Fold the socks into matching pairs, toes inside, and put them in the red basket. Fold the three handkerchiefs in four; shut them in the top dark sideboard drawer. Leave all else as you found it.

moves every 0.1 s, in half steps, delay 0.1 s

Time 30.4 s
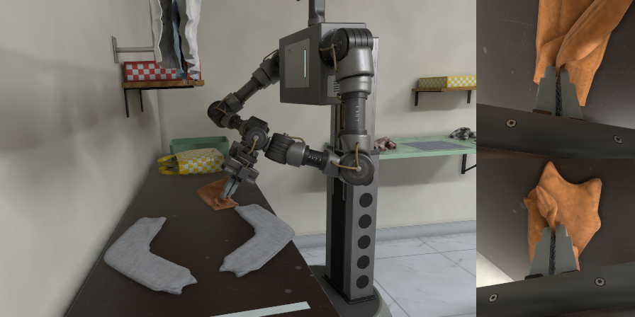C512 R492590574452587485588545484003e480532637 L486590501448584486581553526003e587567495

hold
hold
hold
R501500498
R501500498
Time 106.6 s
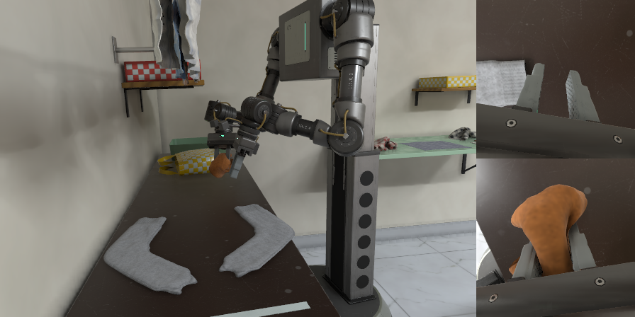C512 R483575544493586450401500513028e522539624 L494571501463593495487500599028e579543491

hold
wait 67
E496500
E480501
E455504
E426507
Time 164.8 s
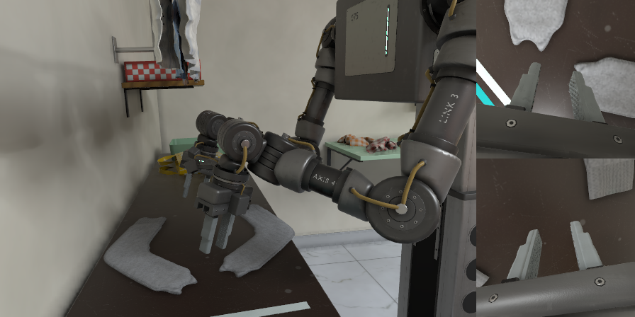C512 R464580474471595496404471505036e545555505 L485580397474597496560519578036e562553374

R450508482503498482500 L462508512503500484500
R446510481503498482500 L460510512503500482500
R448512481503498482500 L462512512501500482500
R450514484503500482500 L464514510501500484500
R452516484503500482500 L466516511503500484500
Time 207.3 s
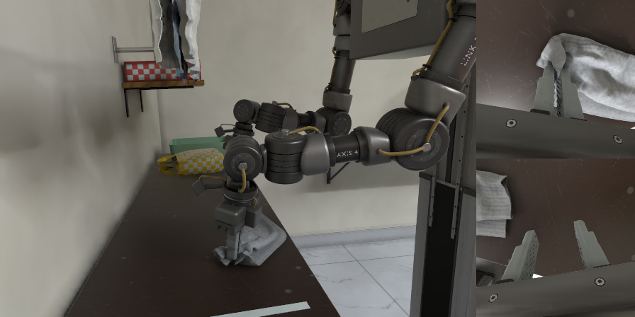C512 R494575506474597497434485574044e577535523 L496588410485598513544494590005e582530402

L512466526501496508500
L512466526499496508500
L514468527499494508500
L515470531499494508500
L515478533499494508500
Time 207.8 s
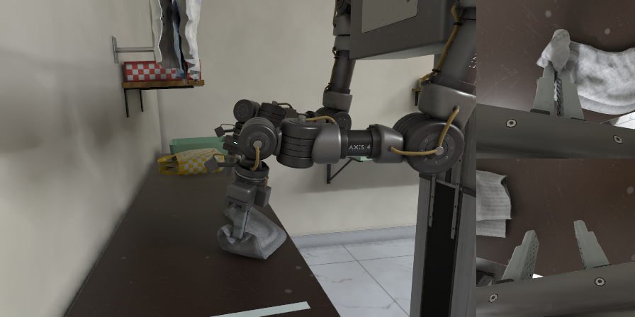C512 R494575506474597497434485574044e577535523 L499580416478597512540498591005e589532402

L515484533497494508500
L515490535497492506500
L512492536497492506500
L512496538497492506500
L514496541497490506500
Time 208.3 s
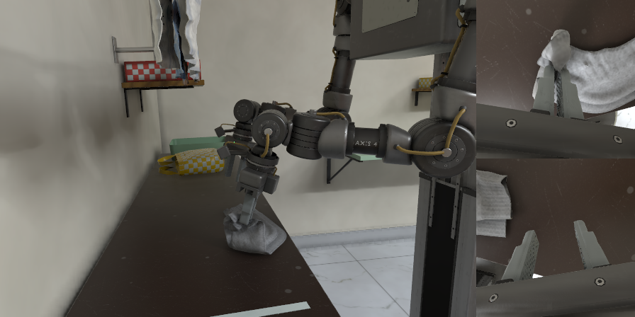C512 R494575506474597497434485574044e577535523 L503577424472596508535502594005e592533398

L514498541497490506500
L514502541495490503500
L512510538496492501500
L510516536496492501500
L509524534496492501500
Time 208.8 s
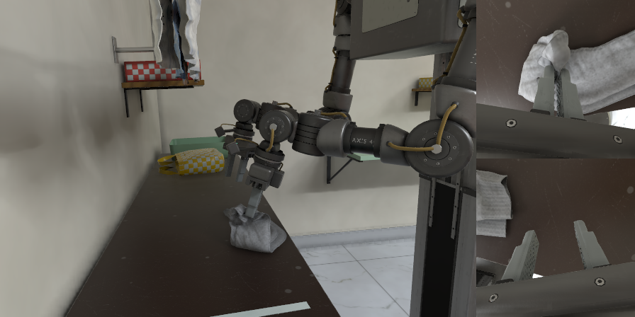C512 R494575506474597497434485574044e577535523 L506578435469595502527507596005e588533392

L509526534494490501500
L509526534494490501500
L507526532493490503500
L507526530496490501500
L505526529496490501500
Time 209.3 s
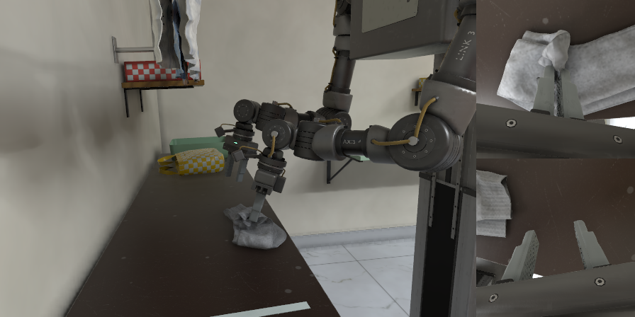C512 R494575506474597497434485574044e577535523 L508585443467594494518512598005e582531394

L506524525496492501500
L503518519496494501500
hold
L501502504500498500500
hold
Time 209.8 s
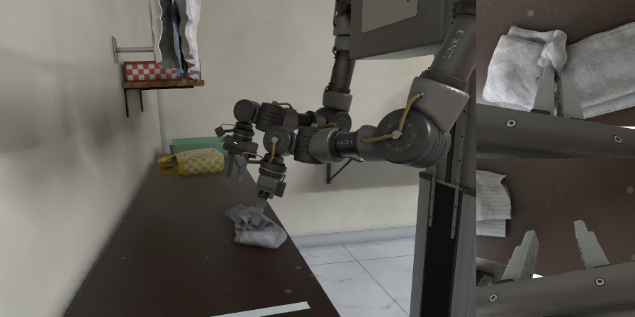C512 R494575506474597497434485574044e577535523 L508589447467594490514515598005e580530398

hold
hold
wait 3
L500506500
L502510502
L501508504
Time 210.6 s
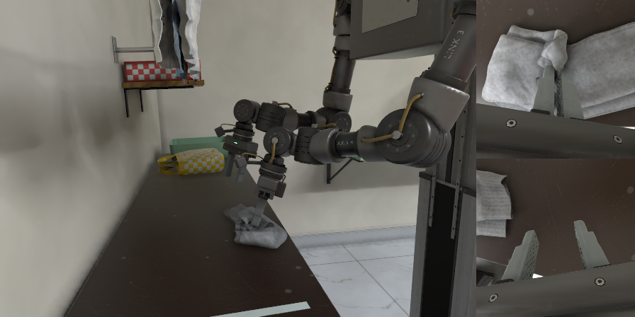C512 R494575506474597497434485574044e577535523 L509590447467594490513515598005e580530399

hold
hold
hold
L500500500500500500523
hold
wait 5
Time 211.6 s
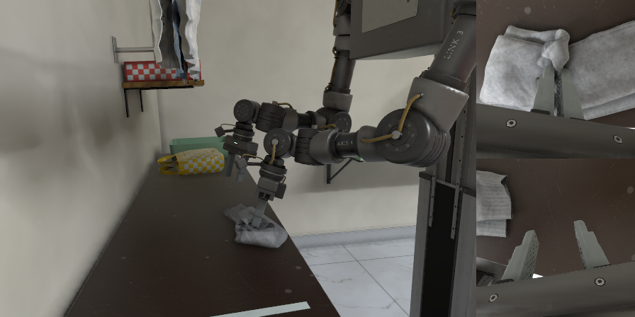C512 R494575506474597497434485574044e577535523 L509590448467594490514515598007e580530399

hold
hold
hold
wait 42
R500500498494502497503 L502488498
R501500496489504494500 L502474498502500498500
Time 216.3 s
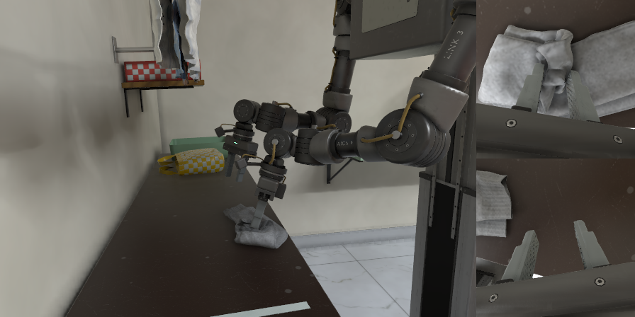C512 R494575506475597496434486574044e577535523 L509590448467594490513515598028e580530399

R500502490482506489500 L502460498506502499500
R500504486480508489500 L503454494508502499500
R503506480485510490500 L503456482508504501500
R504508476493514493500 L503460466508506501500
R504510472497516493500 L505466446508506501500
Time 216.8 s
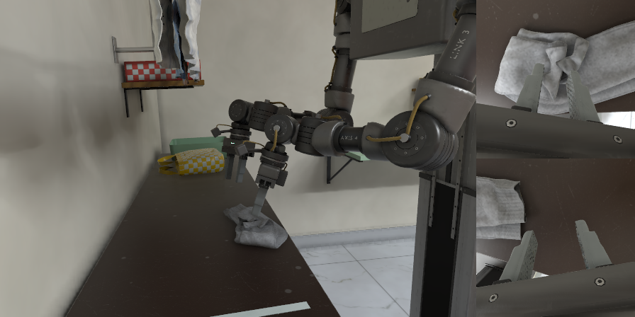C512 R494576503482597485440501580047e575535514 L509579444467594497516509598028e582531393

R505510468497516493500 L505472432508506501500
R505510468497516493500 L504480426508506501500
R505512470499516496500 L506488428508506501500
R504512474499514496500 L505492430504506501500
R504514478499512496500 L505494432502506500500
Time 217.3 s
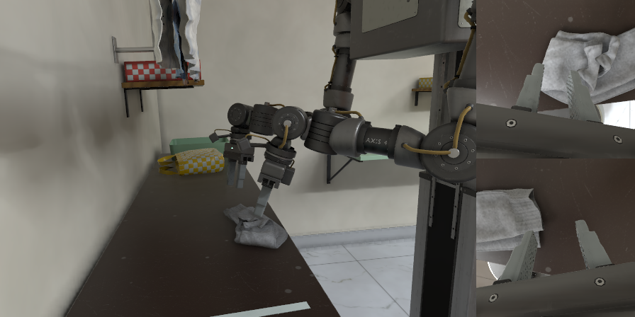C512 R496579495484598486452505587047e574534511 L511574427466594505521502598028e596535388

R503514480498510498500 L505496434502506500500
R504514478498510498500 L504498436502506500500
R503514480500510498500 L507498434500506500500
R503516480500510498500 L507498430500506500500
R503516482498510498500 L505498432502506500500
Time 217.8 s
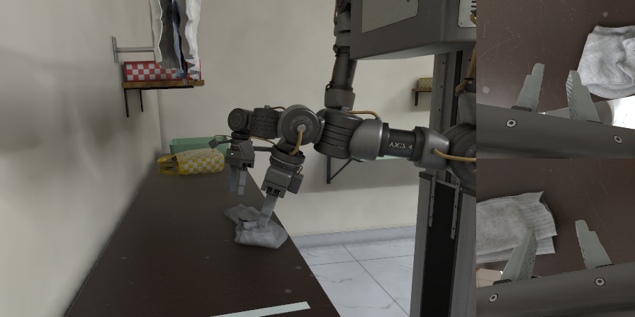C512 R496583490485598486460507591047e574534506 L512574410467594508527501596028e606536395

R503516484499508496500 L507500434
R502514488498508498500 L505500444500504500500
R501512492500506498500 L505500458
L502500476500502498500
L502500490
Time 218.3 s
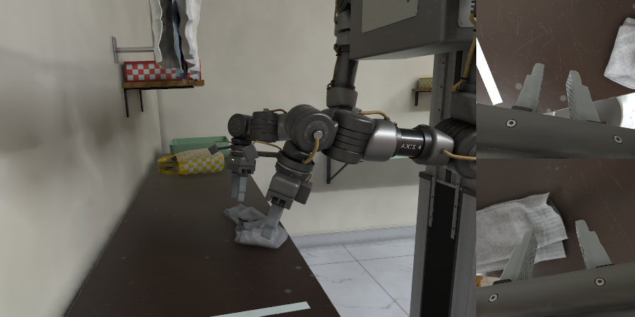C512 R497586487487598486465508593047e574533501 L514574398467594511530500595028e607535404

hold
hold
hold
hold
hold
Re515504507
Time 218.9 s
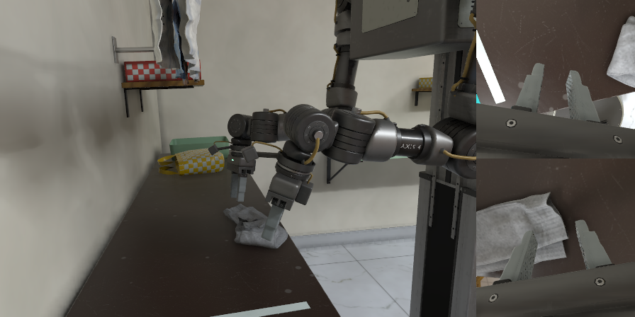C512 R497586487487598486465508593047e574533501 L513574398468594511530500595028e607535404

Re520506511
Re522506512
hold
Re517504507
R500500498
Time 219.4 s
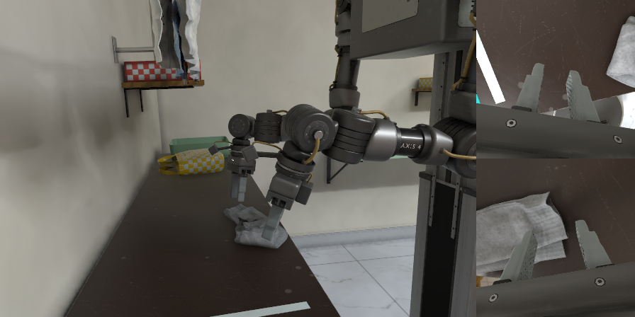C512 R497586487487598486465508593047e578534504 L513574398468594511530500595028e607535404

R502504498
R503508494
R503514492
R504516490
R503516492
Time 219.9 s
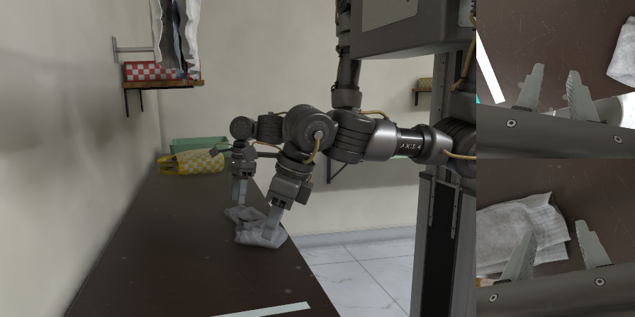C512 R497588486487598486465508593047e579534503 L513574398468594511530500595028e607535404

R503518496e511502494
R502518498
R502518500
R500518500
R500516500
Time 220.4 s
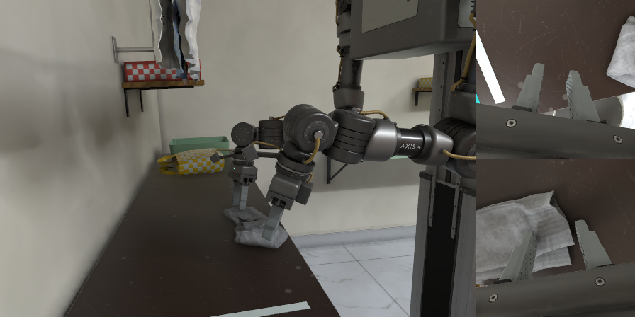C512 R498592486487598486465508593047e581534502 L513574398468594511530500595028e607535404

R500512498
R500508500
hold
hold
hold
R500506500498500500497
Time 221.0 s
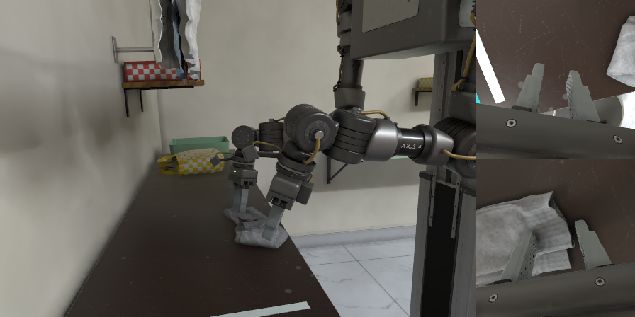C512 R498594485486598487465508593047e581534501 L514574398468594511530500595028e607535404

hold
R502506498498500500497
hold
R503506496500500498497
hold
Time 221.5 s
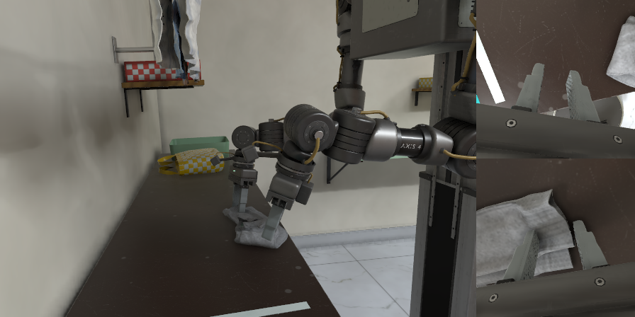C512 R498594486486598486465508593042e581534500 L514574398468594511530500595028e607535404

R502506498498500500497
hold
R501506496498500500497
hold
R500506498500500498497
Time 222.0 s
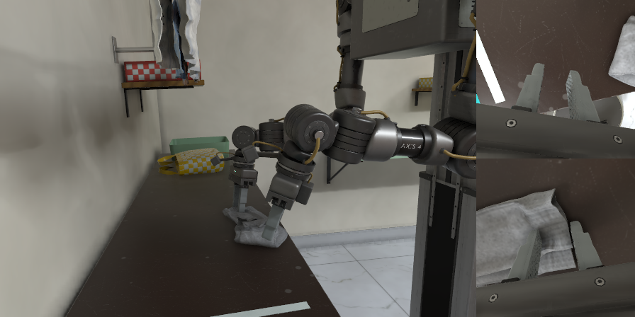C512 R498594486486598486466508594035e581534500 L514574398468594511530500595028e607535404

hold
R500504498500500500497
hold
R502504500498500500497
hold
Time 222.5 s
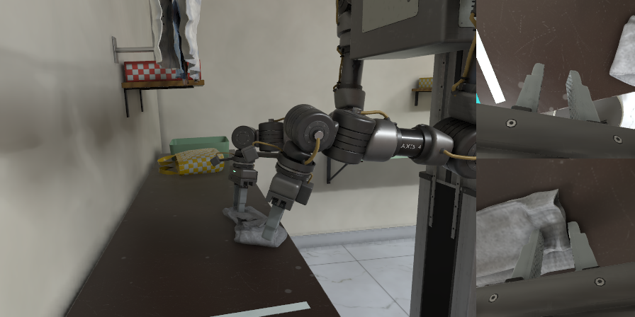C512 R498594485486598486466508594027e581534500 L514574398468594511530500595028e607535404

R502506502500500500497
hold
R500504502502500500497
hold
R500506502500500498497
